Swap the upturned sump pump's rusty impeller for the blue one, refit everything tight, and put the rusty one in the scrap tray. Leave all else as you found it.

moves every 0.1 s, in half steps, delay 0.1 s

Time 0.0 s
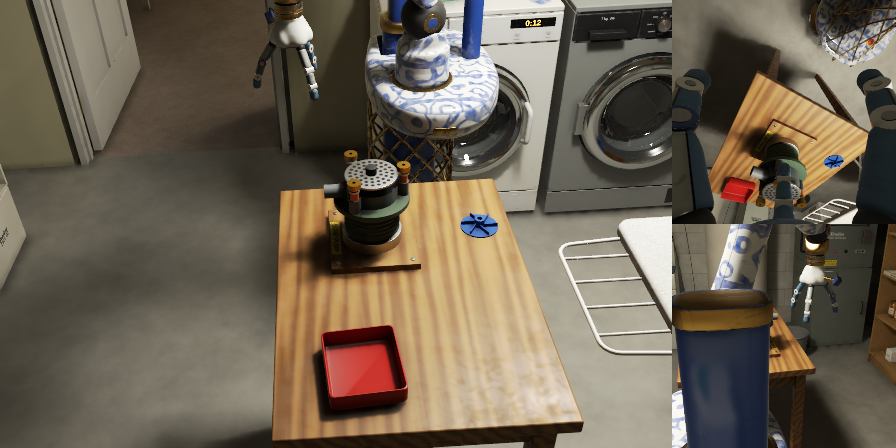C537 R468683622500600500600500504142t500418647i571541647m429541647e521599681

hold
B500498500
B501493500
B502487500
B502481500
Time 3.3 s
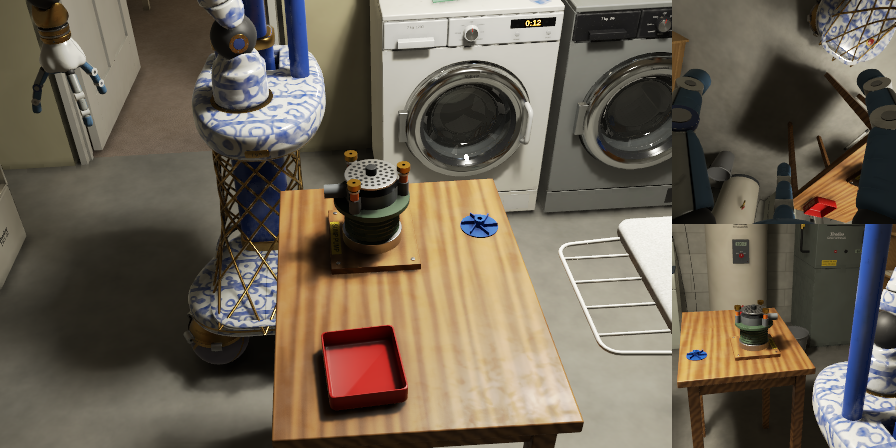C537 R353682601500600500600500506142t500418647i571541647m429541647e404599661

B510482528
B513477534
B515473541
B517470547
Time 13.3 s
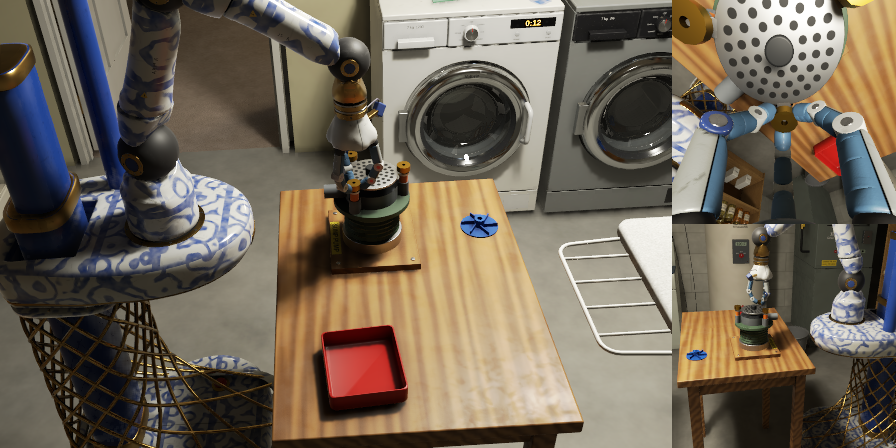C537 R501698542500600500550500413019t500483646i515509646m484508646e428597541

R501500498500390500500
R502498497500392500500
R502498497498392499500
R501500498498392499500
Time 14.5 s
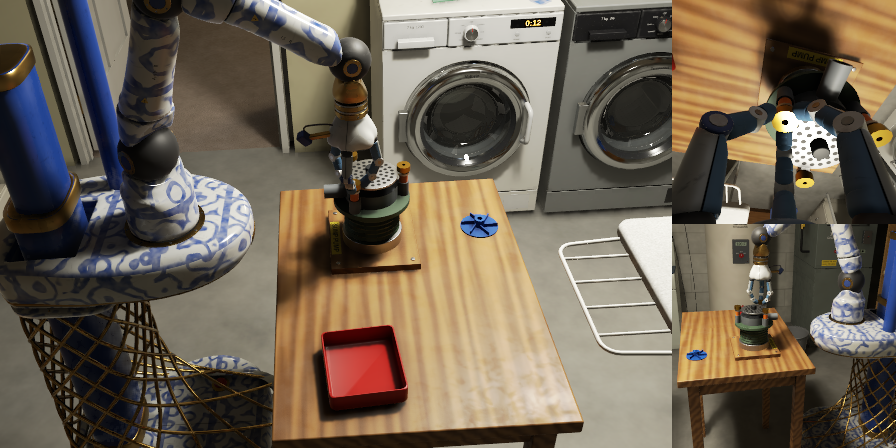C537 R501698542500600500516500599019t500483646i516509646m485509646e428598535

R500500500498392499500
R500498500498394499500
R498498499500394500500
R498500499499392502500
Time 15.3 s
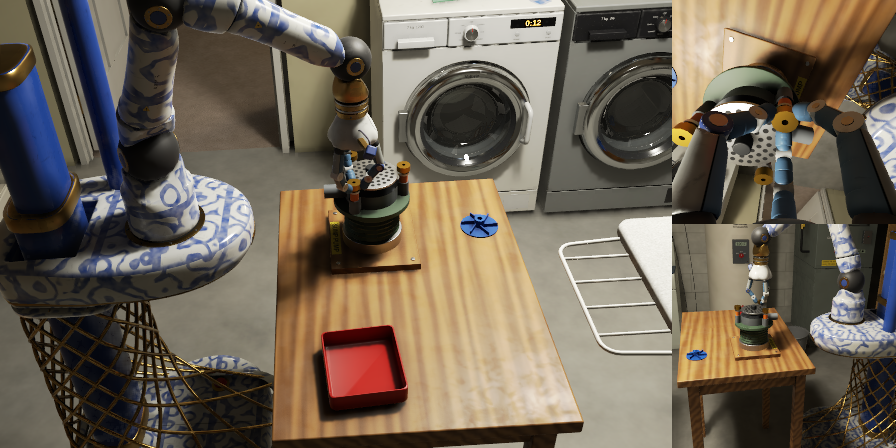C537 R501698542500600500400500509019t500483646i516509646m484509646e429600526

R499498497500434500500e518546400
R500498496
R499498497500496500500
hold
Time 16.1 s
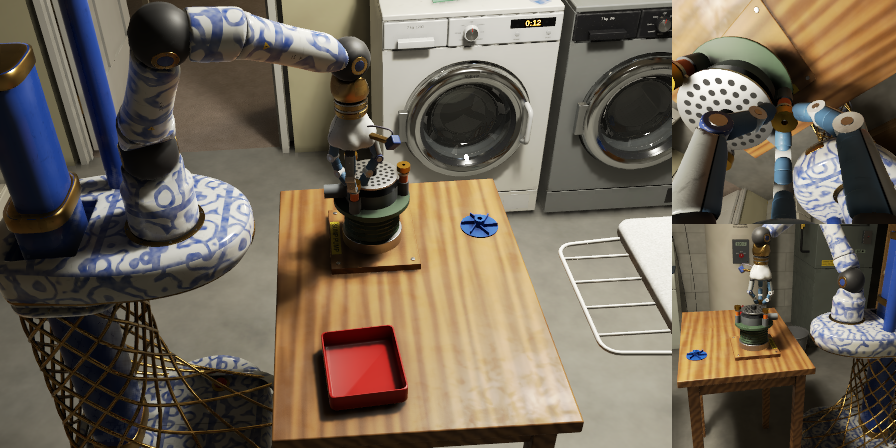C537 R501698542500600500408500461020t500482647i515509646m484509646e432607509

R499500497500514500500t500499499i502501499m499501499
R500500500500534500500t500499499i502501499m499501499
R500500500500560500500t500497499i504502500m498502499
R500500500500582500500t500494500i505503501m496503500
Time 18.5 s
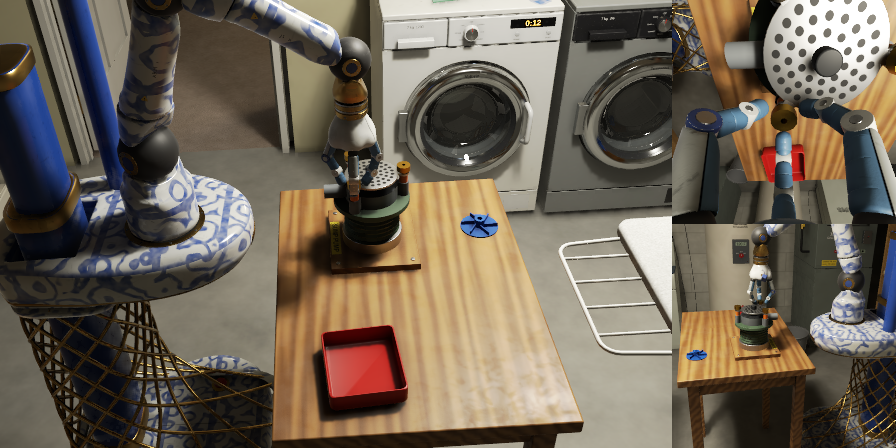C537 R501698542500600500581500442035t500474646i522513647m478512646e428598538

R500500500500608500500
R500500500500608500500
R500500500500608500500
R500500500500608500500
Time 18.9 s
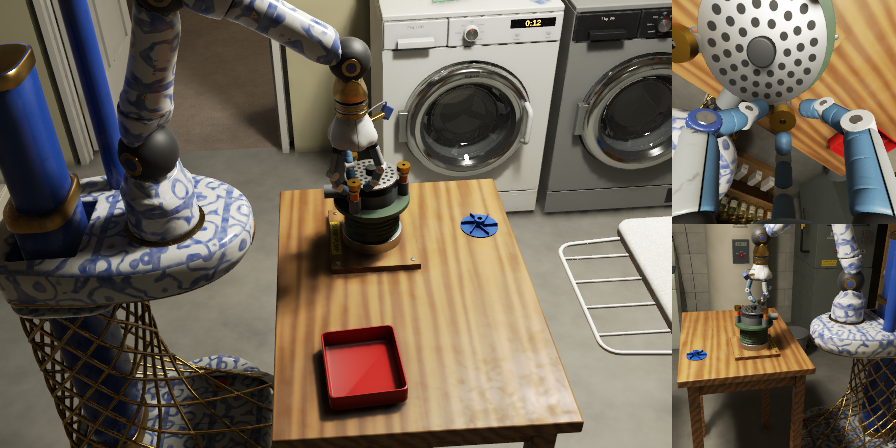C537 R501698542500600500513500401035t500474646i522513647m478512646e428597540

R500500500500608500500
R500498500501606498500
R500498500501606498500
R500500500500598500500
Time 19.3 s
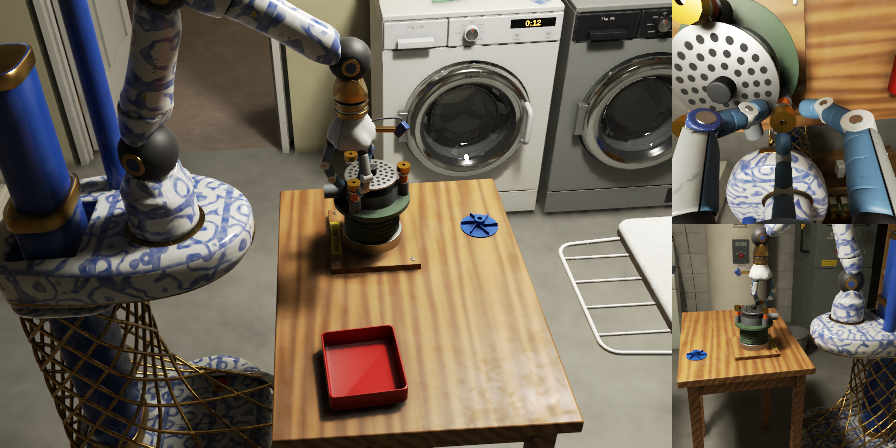C537 R501698542500600500436500423035t500474646i522513647m478512646e428597541

R500500500500584500500
R499500502500574500500
R500500500500548500500
R500500500500518500500
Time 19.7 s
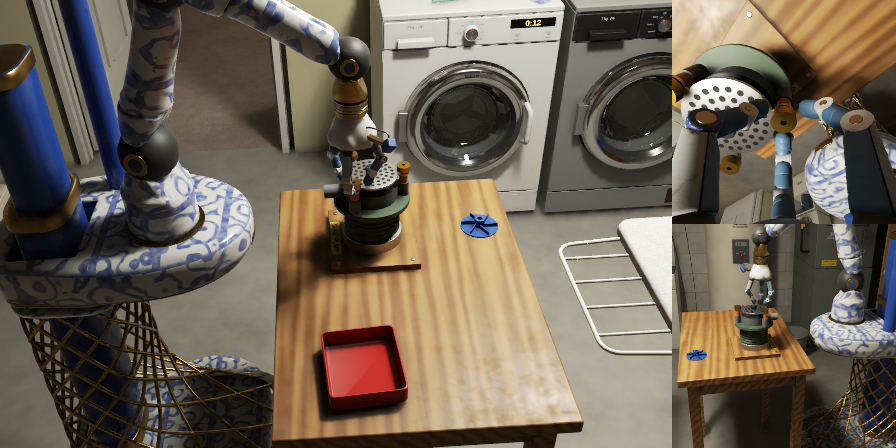C537 R501698542500600500402500479035t500474646i522513647m478512646e428597543

hold
hold
Ri498499500m501500501
Rt500504501i495497500m504498501
Rm504498500
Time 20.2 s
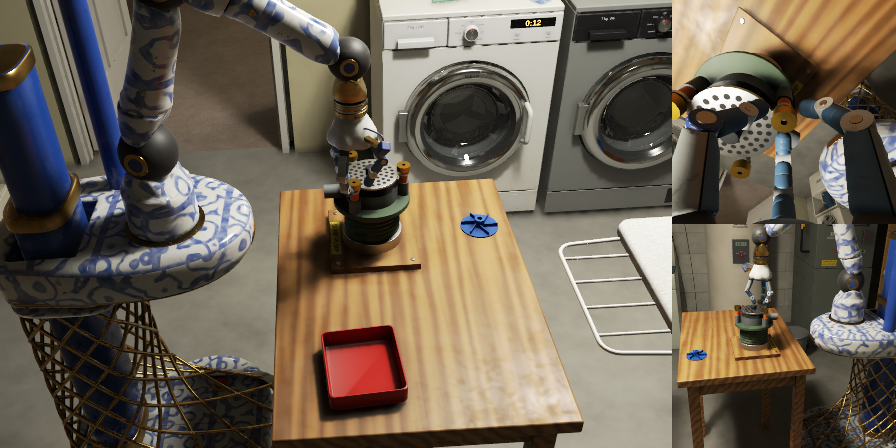C537 R501698542500600500401500487035t500474646i522513647m478512646e428597543

Rt500504500i495497499m506497499
Rt500506500i495497500m506497500
Rt500506500i499499500m505498500
Rt500505500m500501500
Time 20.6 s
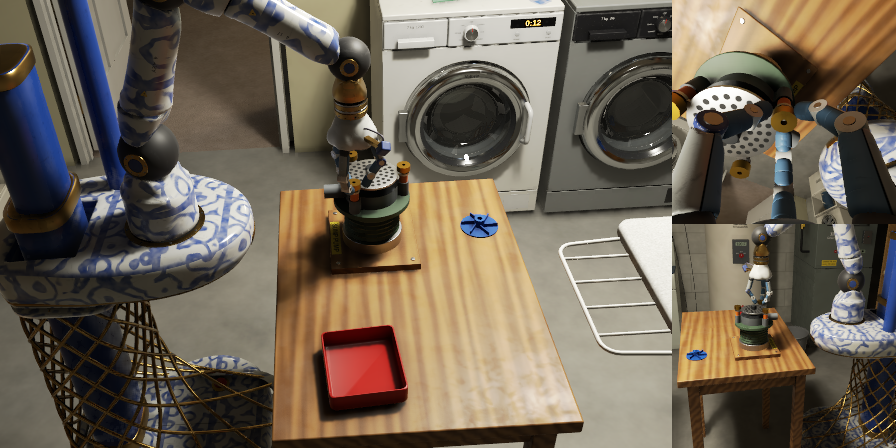C537 R501698542500600500401500487024t500479647i517510647m482510647e428597543

Rt500504498i493496497m507496497
Rt500509495i485491492m514492492
Rt500514492i479488488m521488488
R500498500500498500500
R500498500500464500500t500514493
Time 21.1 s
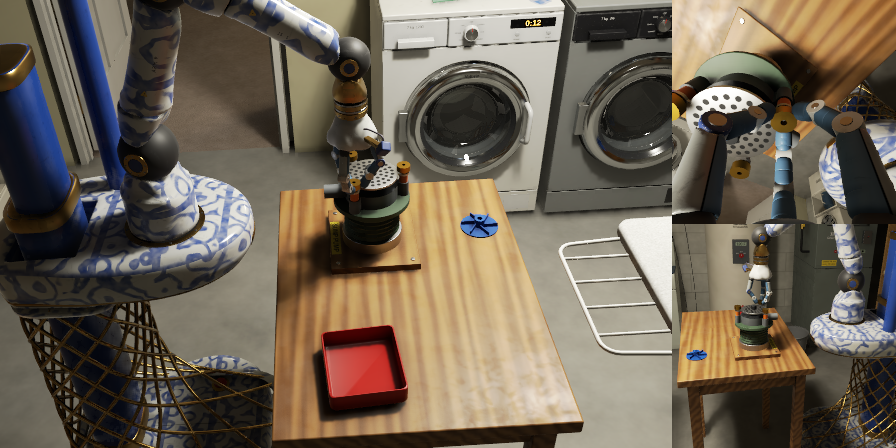C537 R501698542500600500401500487020t500482646i515508647m484509647e428597543

R500498500500420500500
R500498500500398500500
R500498500500394500500
R498498499500394500500
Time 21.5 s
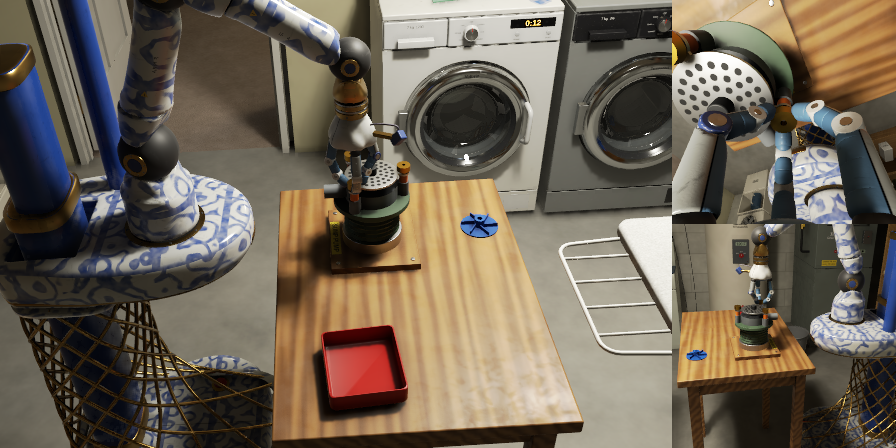C537 R501698542500600500425500433019t500482646i515508647m484509647e428597542

R498498499500392500500
R498498499498392499500
R498498499498392499500
R498498499500394500500i480491489
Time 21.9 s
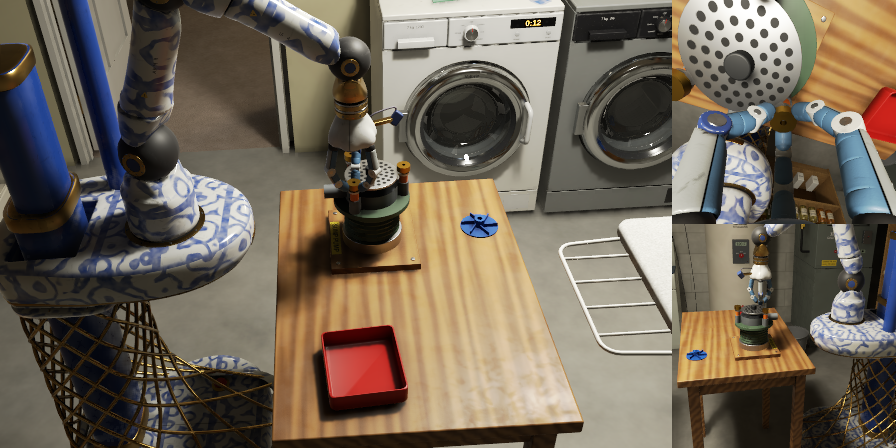C537 R501698542500600500498500400020t500482646i515508647m484509647e428597541

R499498497499394502500
R499498497499392502500
R499498497500394500500
R499498497500392500500
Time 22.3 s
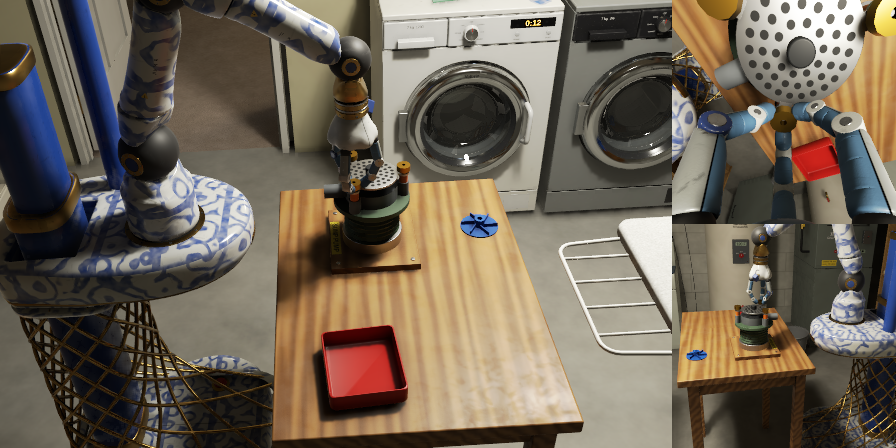C537 R501698542500600500571500430020t500482646i515508647m484508647e428597541

R499498497500392500500
R499498497500392500500e501500487
R499498497500394500500
R500498496499394502500
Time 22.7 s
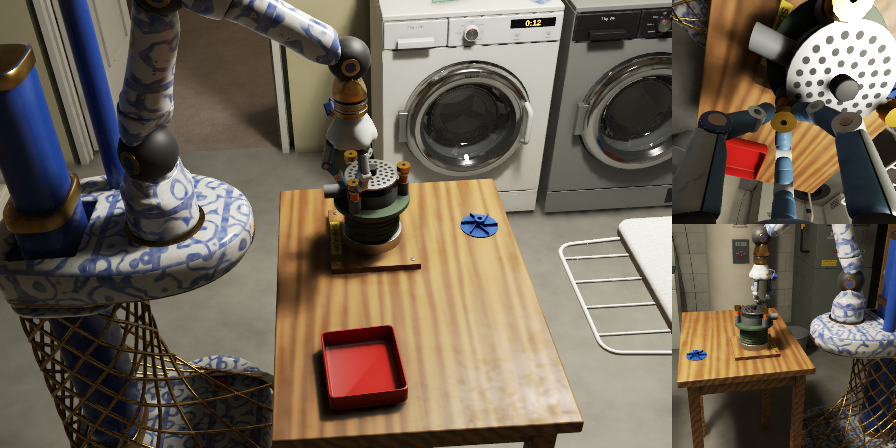C537 R501698542500600500600500505020t500482646i515509647m484509647e428597539

R502498497497392501500
R502498497498392499500
R501498498500394500500
R502498497500394500500
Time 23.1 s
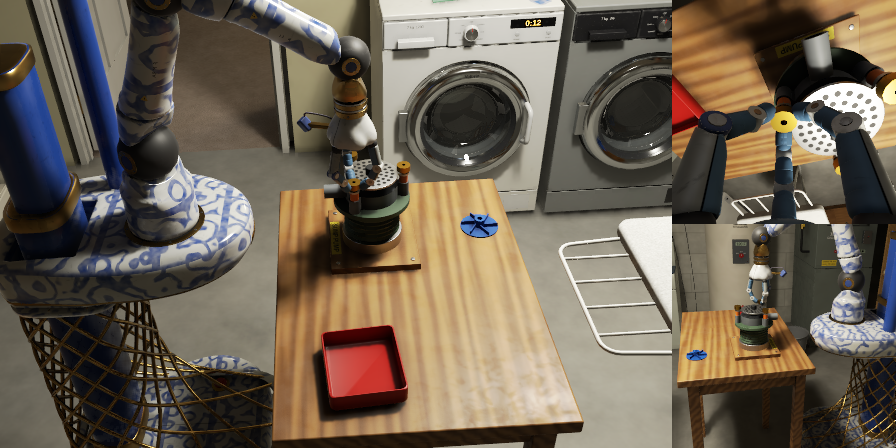C537 R500698542500600500565500576020t500482646i515509647m484509647e428597537

R502498497500392500500
R501498498500394500500e500504481
R501498498500394500500
R501498498498394499500
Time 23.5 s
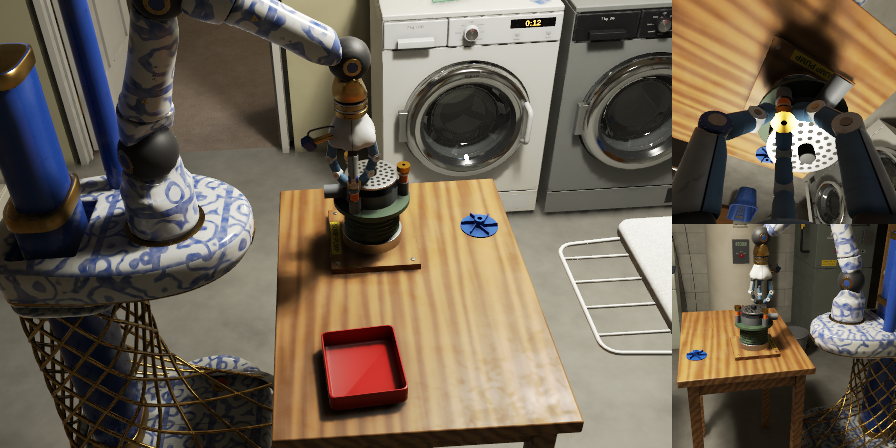C537 R500698542500600500489500599020t500482646i515509647m484509647e428598534

R503498499498392499500
R503498499500392500500
R501498498500394500500
R500498500500394500500
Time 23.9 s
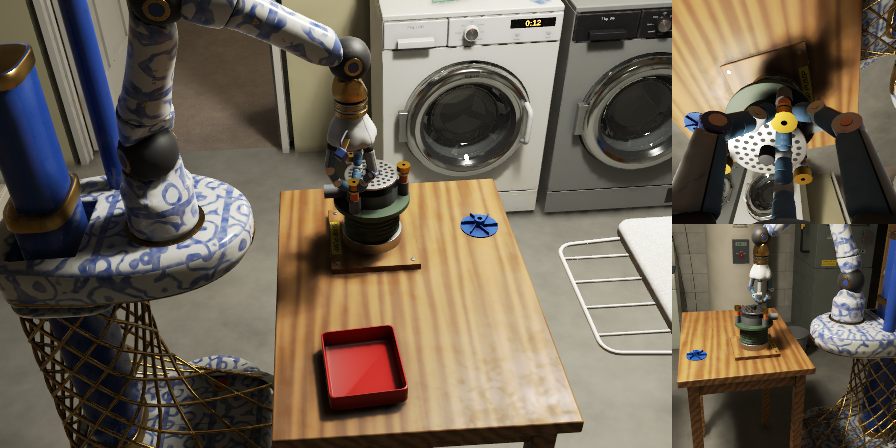C537 R501698542500600500414500551020t500483646i515509647m484509647e428599530

R500498500499394502500e503508469
R500498500499398502500e508518443
R500500500500402500500e513536404
R500498500501428498500e516546396
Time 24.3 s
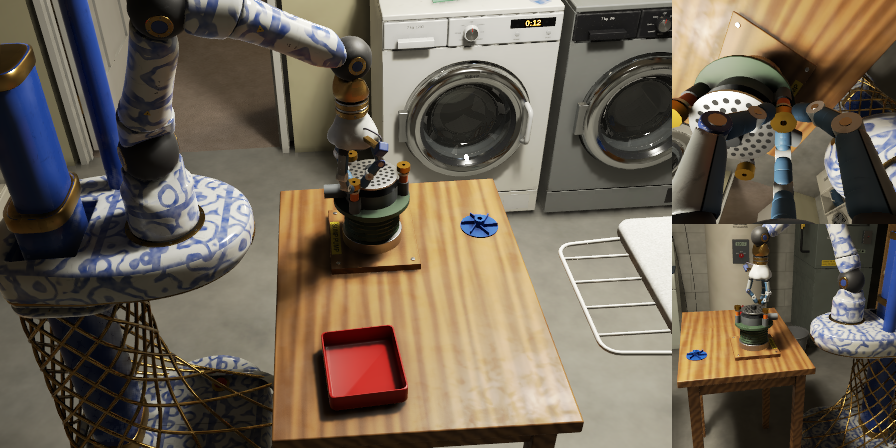C537 R501698542499600500401499485019t500482646i515509647m483509647e429601523

R500496500501468498500
R500498500500492500500i481491489m521491488
hold
hold
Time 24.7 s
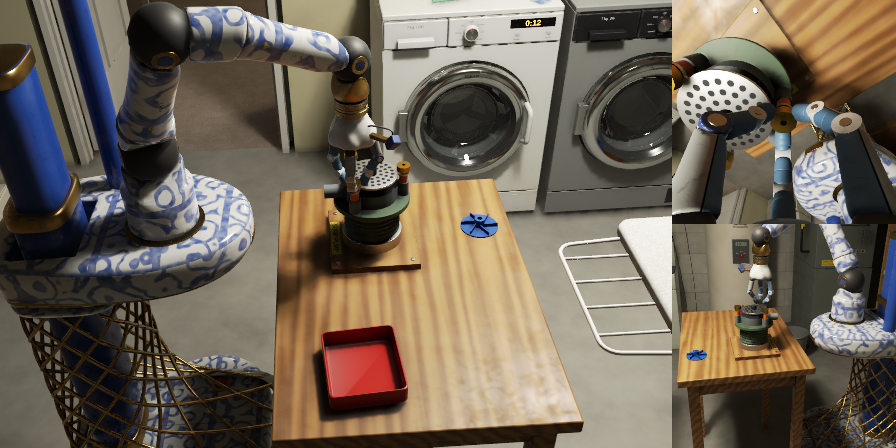C537 R501698542500600500408500462019t500482646i514509647m483509647e432607509

R498498499500504500500t500507497i490495495m511495495e500504493
R498498499500506500500t500499500i500500501m500499500e500508488
R500498500500508500500i501501500m499500500e499504494
R500498500500516500500t500499500i501501500m499501500e497496505
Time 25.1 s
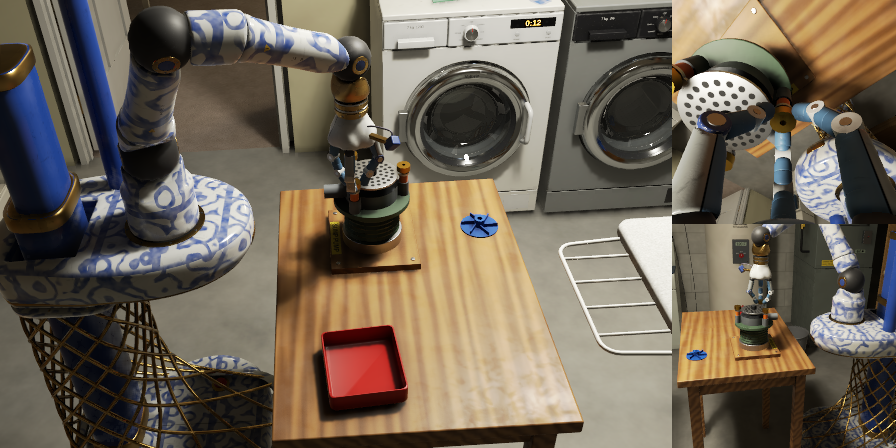C537 R501698542500600500407500464022t500481647i515509647m482509647e432608508

R500500500500540500500t500499499i501501499m499501499
R500500500500568500500t500498499i502502499m498501499
R499500502500588500500t500494500i506504499m496502499
R499500502500598500500t500495501i506503500m496503500
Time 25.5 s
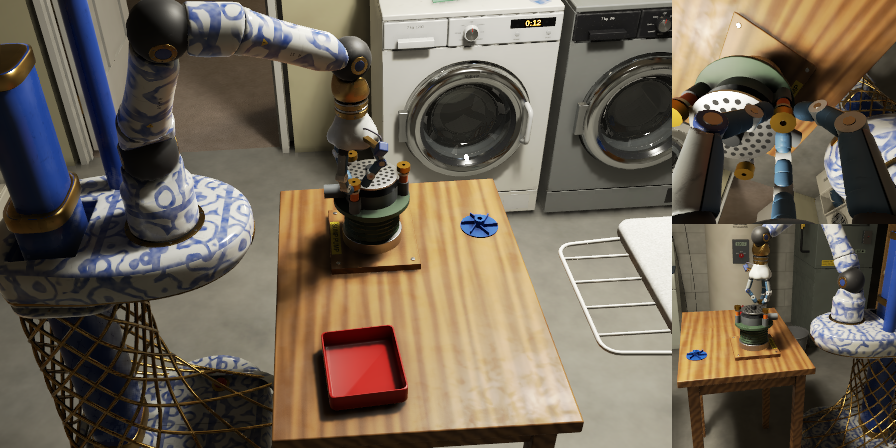C537 R501698542500600500400500502027t500479646i517511646m480511647e431606512

R500500500500602500500i504502500m498502500
R500498500499604497500
R500498500501604498500
R500498500500604500500
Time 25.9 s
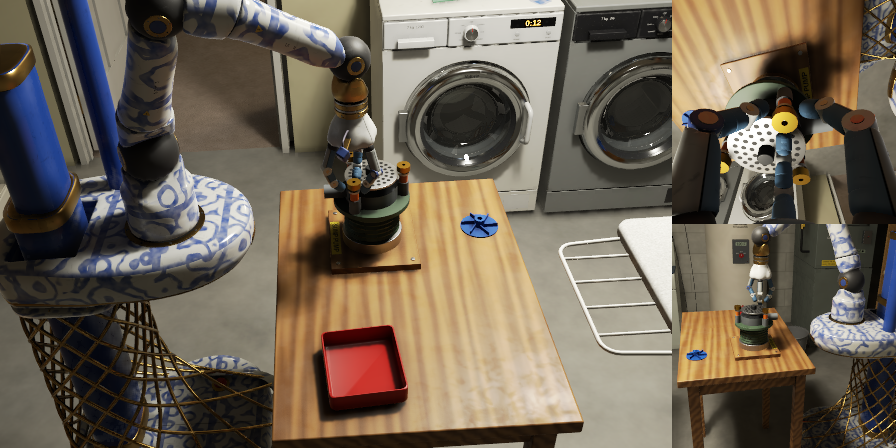C537 R501697542500600500431500572035t500475647i522513646m477513647e429601523

R501500498500604500500m501500500
R500500500500604500500
R499500502500604500500
R500500500500604500500
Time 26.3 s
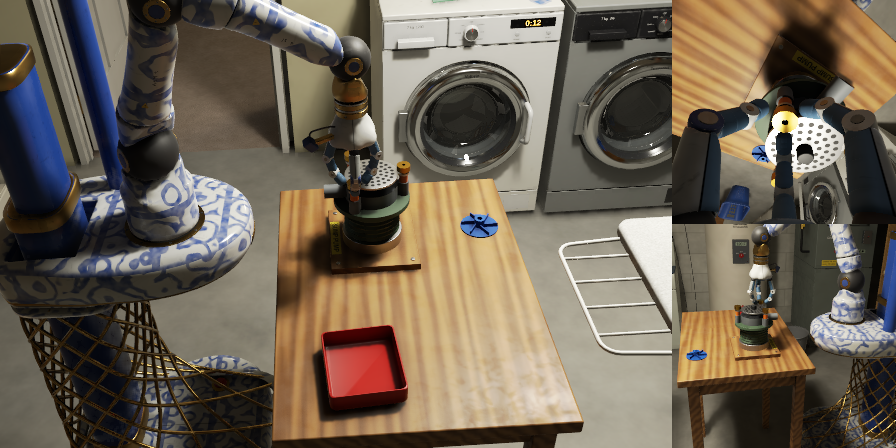C537 R501697542500600500504500600035t500475647i522513646m478513647e428599530

R500500500500604500500
R500498500501602498500
R500498500501604498500
R500500500500604500500e501500506
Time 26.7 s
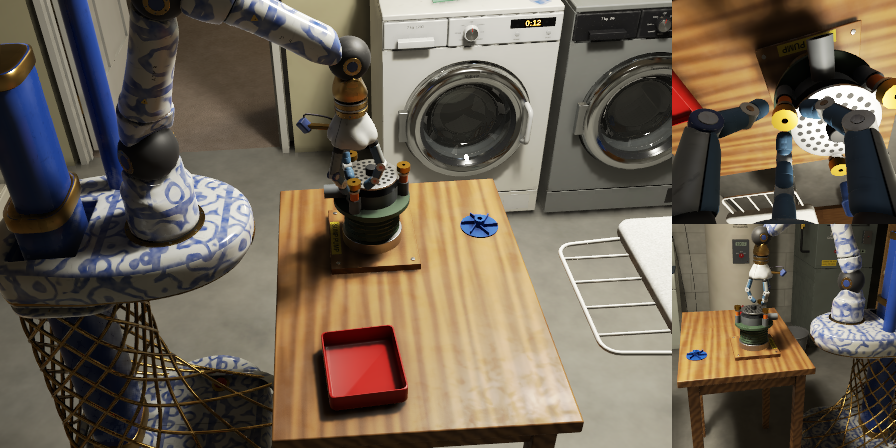C537 R501697542500600500574500567035t500475647i522513646m478513647e428598534

R500500500500604500500
R500500500500604500500
R500500500500604500500
R500500500501604498500
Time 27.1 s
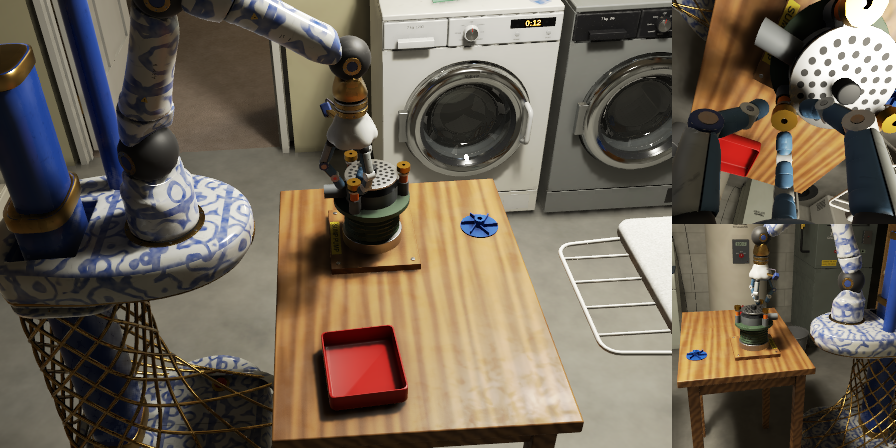C537 R501697542500600500600500494035t500475647i522513646m478513647e428598536

R500498500501604498500
R500498500500602500500
R500500500500602500500
R500500500501604498500
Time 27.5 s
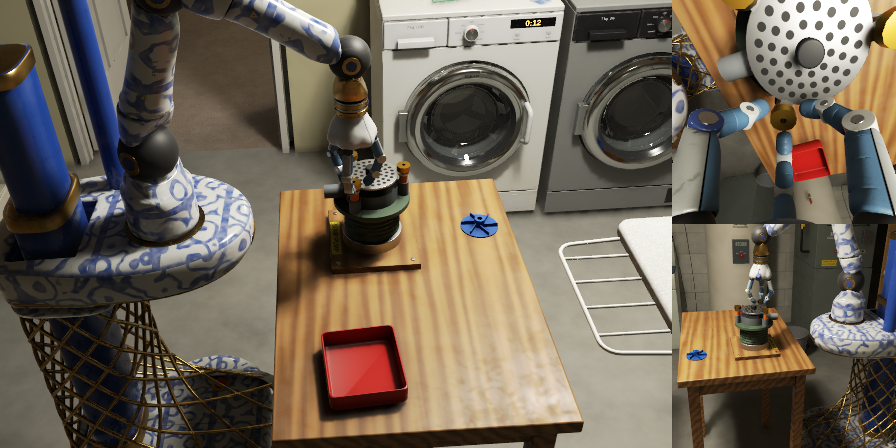C537 R501697542500600500566500425035t500475647i522513646m478513647e428597538

R500500500501606498500
R500500500500604500500
R500500500500604500500
R500498500500604500500
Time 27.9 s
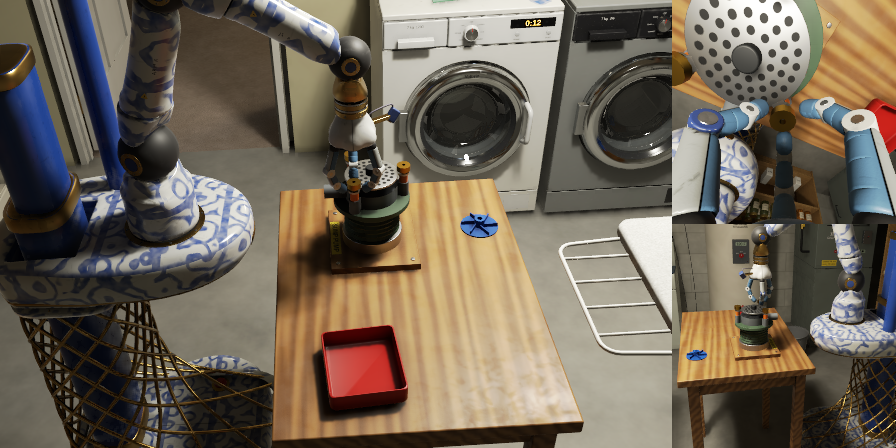C537 R501698542500600500492500400035t500475647i522513646m478513647e428597540

R500498500500604500500
R500500500500604500500
R500500500500604500500
R500500500501596498500e498498499
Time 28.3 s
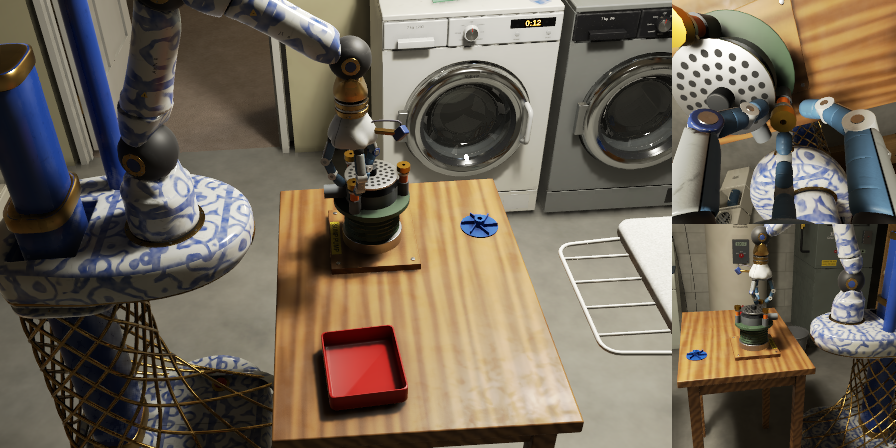C537 R501697542500600500422500437035t500475647i522513646m478513647e428597542

R500500500500558500500
R498500499500520500500
hold
hold
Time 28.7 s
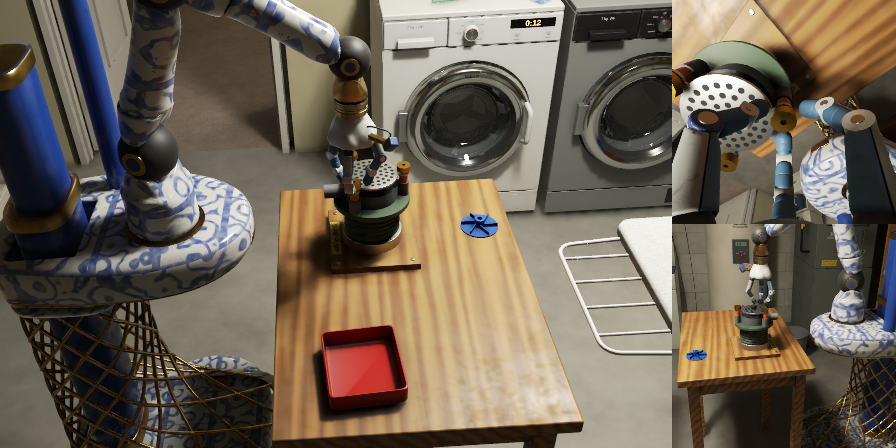C537 R501698542500600500405500469035t500475647i522513646m478513647e428597542

Rt500503500i498498500m502498500
Rt500505500i496497500m504497500
Rt500505500m504497500
Rt500505500i496498500m504498500
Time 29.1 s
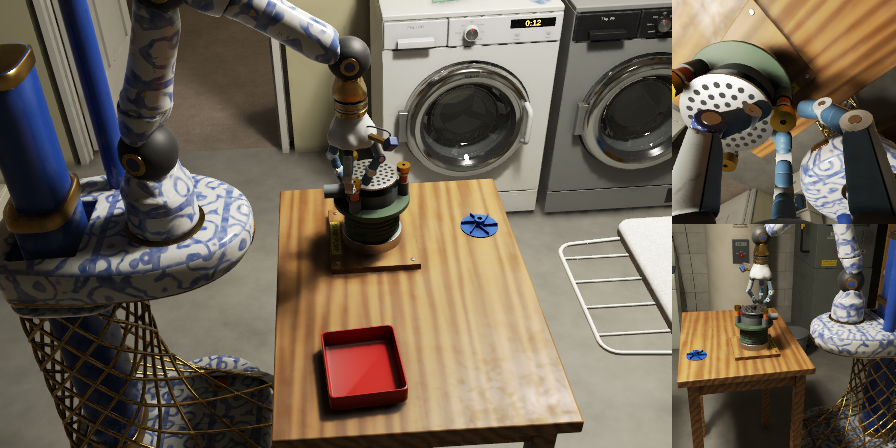C537 R501697542500600500405500468029t500478647i520511646m480511647e428597542

Rt500505500i496498500m505498500
Rt500501500i496498500m505498500
Ri496498500m500500499
Rt500505498i496497498m505497497
Rt500512495i489494494m512493493
Rt500516493i485491491m518490491
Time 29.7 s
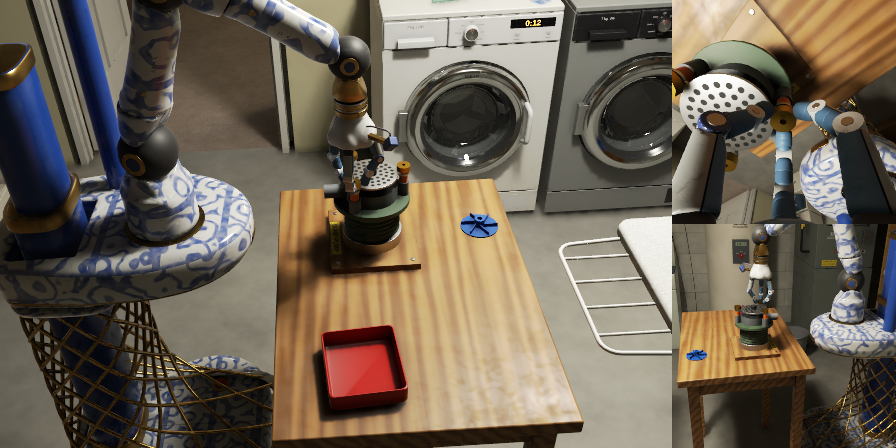C537 R501697542500600500405500468022t500481647i516509647m483510647e428597542

R500500500500494500500t500512495i488493493m514491493
R500498500500456500500
R500498500500416500500
R500498500500400500500t500512494i487493493m515491492
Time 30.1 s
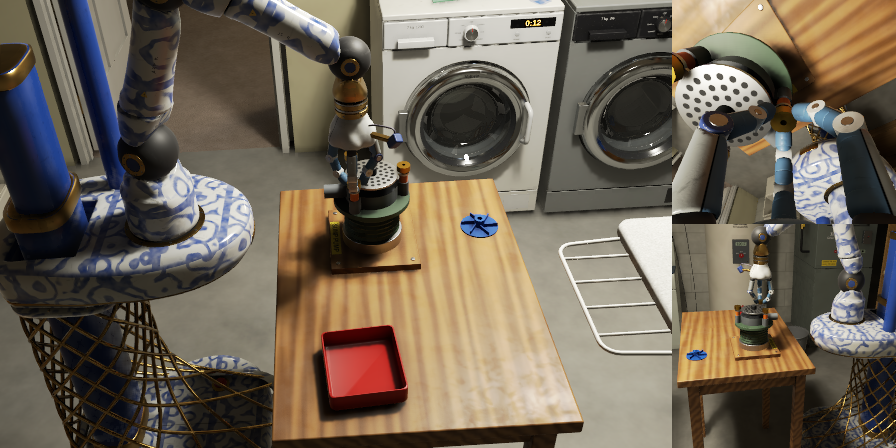C537 R501698542500600500415500447020t500482647i515509646m483509646e428597541

R498498499500398500500t500514494i486492492m517490491
R498498499498396499500t500515493i484491491m519489490
R498498499498396499500t500516492i483490490m520489489
R498498499499396502500m519489489
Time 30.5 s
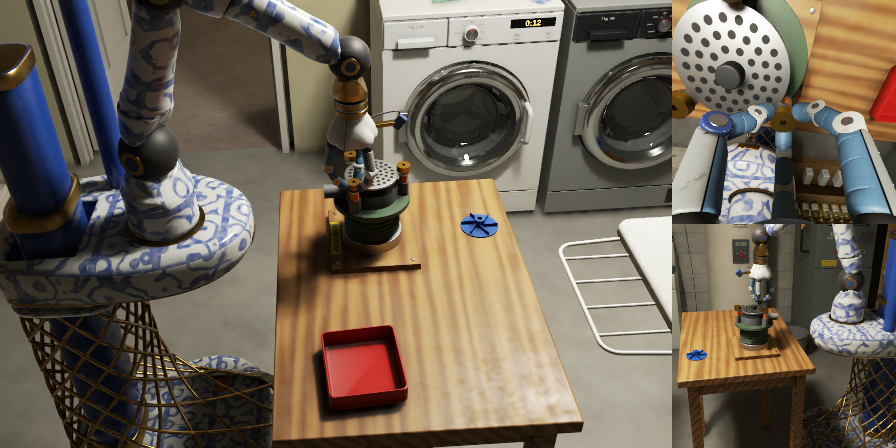C537 R501697542501600500477500403020t500482647i515508646m484509646e428597541

R498498499499396502500e501502487
R498498499500396500500
R499498497500396500500
R499498497500396500500
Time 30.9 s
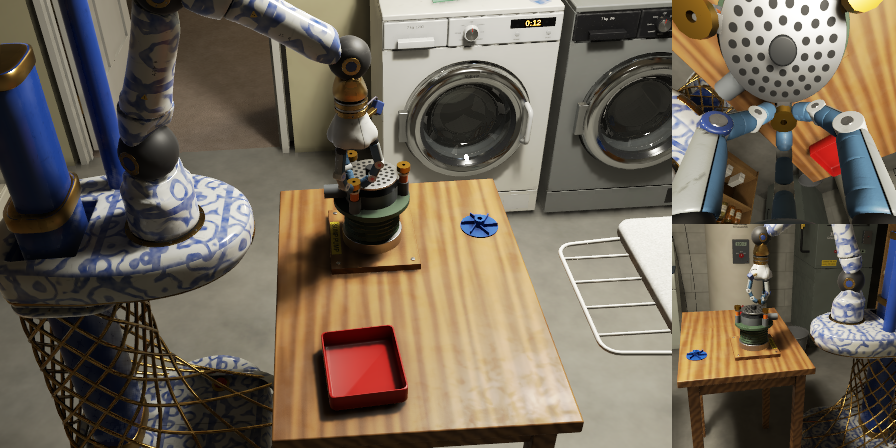C537 R501697542500600500554500416019t500482647i515508646m484509646e428597539

R499498497500396500500
R499498497500396500500
R499498497500396500500
R499498497498396499500
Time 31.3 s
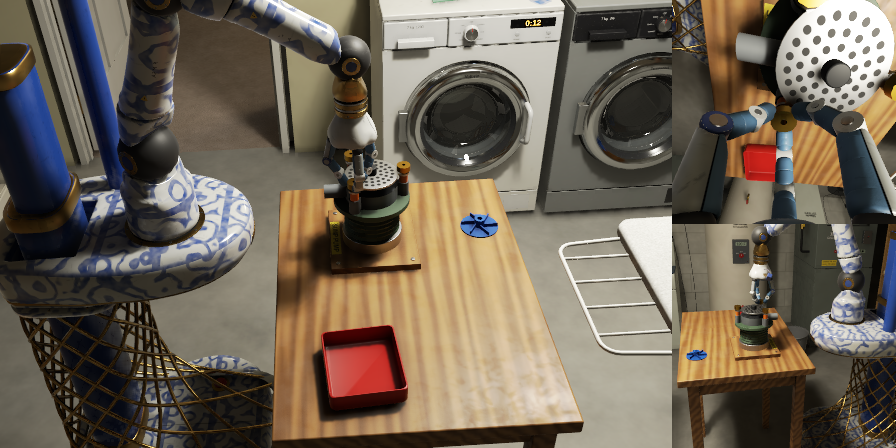C537 R501697542500600500598500480019t500482647i515508646m484509646e428597537

R500498496497398501500i482492489m518488489e501502484
R502498497499398502500
R502498497500396500500
R502496497500396500500
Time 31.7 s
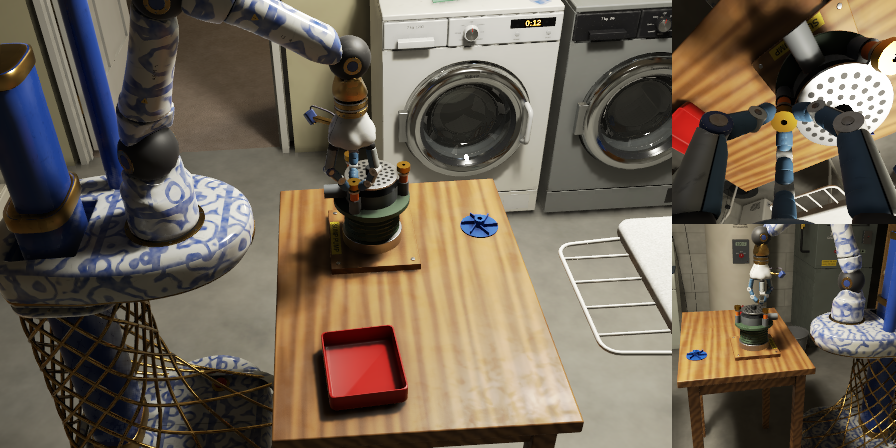C537 R500697542500600500584500555020t500483646i516509646m484509646e428598534

R502496497500396500500
R502496497500396500500
R501496498500396500500
R503496499500396500500e501506477
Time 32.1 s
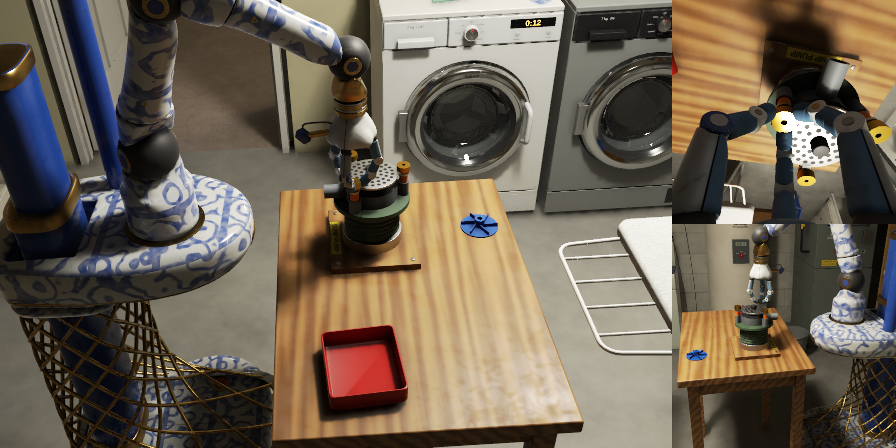C537 R500697542500600500519500598020t500483646i515509646m484510646e428598532

R503496499498396499500
R501494498498396499500
R503494499500396500500
R503494499500396500500e506510461
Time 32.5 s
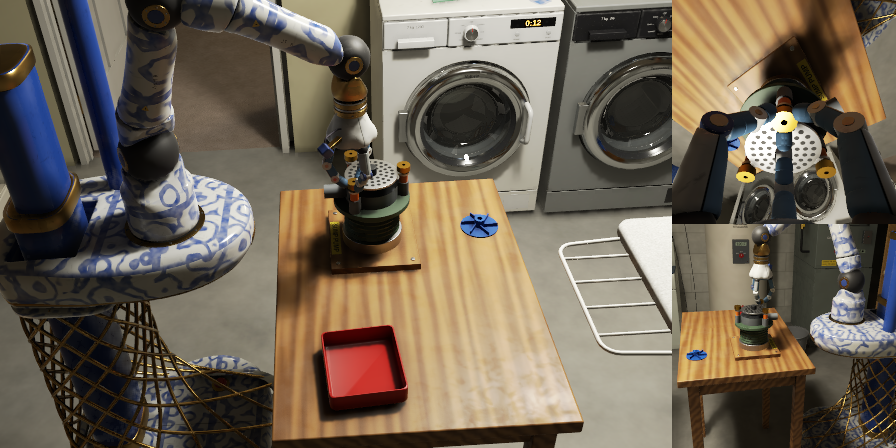C537 R500697542500600500443500582020t500483646i515509646m484510646e428599527

R500494500500396500500
R500494500500396500500
R500492500500396500500
R500492500499396502500e511532438
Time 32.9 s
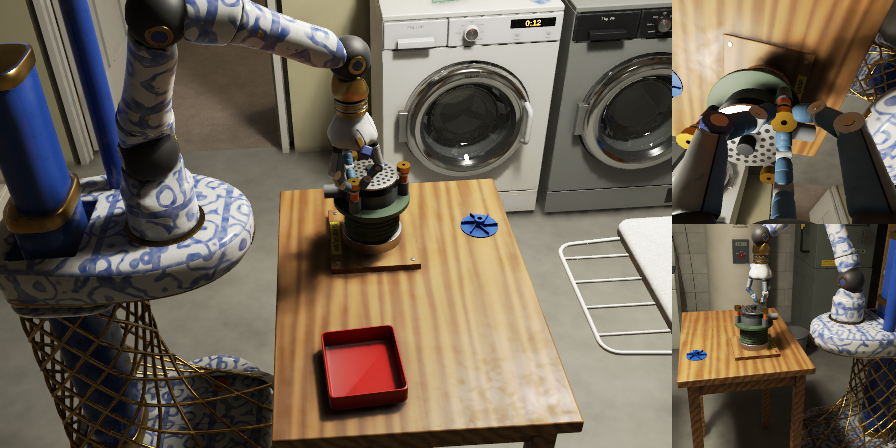C537 R501697542500600500401500517020t500483646i515510646m483509647e429602518

R500492500500404500500e521554411
R498494499500442500500e515544431
R501500498500480500500i484491491
hold
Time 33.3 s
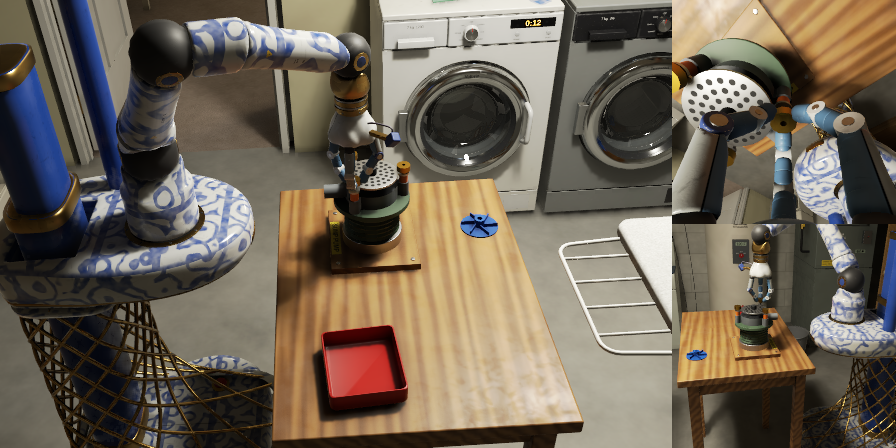C537 R501696542500600500408500462019t500483646i514509645m483509647e433611503

R498500499
R498498499
R501484498e499506490
R507472488e504518474
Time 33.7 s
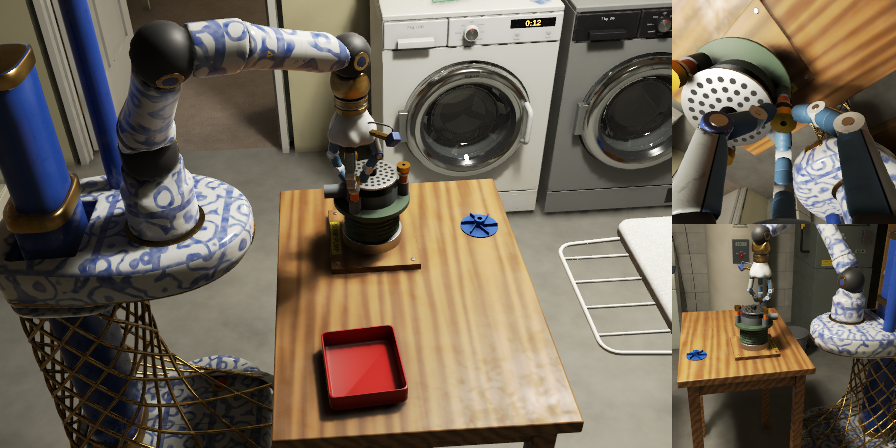C537 R501696542500600500408500462019t500483646i514509645m483509647e433611503

R527492461e520544453
R548524436500502500500e532554454
R559550426500510500500e533548466
R555564428498524499500e533540478
